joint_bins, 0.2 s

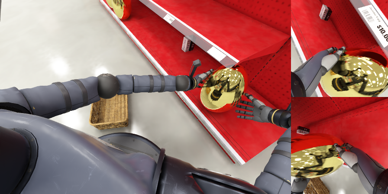R joints 6 36 22 81 74 -82 55, 509 -418 325, 22 93 -31, 58 -38 -72, 34, tips 67 89 86, 32 135 105, 6 142 111, -21 132 109, -45 109 98. L joints 58 -16 -86 45 19 -24 144, 597 -315 335, 8 -94 -34, -89 -21 39, 33, tips 68 -88 87, 32 -131 109, 5 -141 114, -22 -134 108, -46 -111 95. Torso joints 170. Camera 82 -146 889, 52 22 -82, 30 -95 -6

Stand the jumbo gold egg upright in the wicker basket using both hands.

128 128 128 128 128 128 128 89 129 126 130 128 126 130 128 128 128 128 128 128 128 128 128 128 128 128 128 128 128 128 85 128 129 128 128 128 128 128 128 128 128 129 129 128 128 128 128
